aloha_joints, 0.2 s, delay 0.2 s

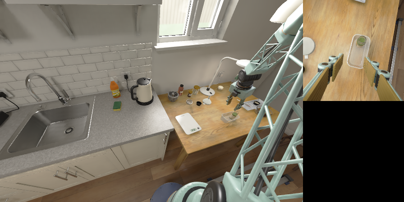R joints 34 41 107 -30 20 -119, 691 -515 957, 12 -28 -95, -93 -38 0, 62. Torso joints 170. Base. Camera 62 210 1604, 73 0 -69, 0 -100 0
[0.594, 0.724, 1.861, -0.519, 0.340, -2.080, 0.35, 0.170, 0.000, 0.000, 0.000]

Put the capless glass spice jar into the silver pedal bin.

[0.662, 0.821, 1.732, -0.551, 0.358, -2.043, 0.35, 0.170, 0.000, 0.000, 0.000]
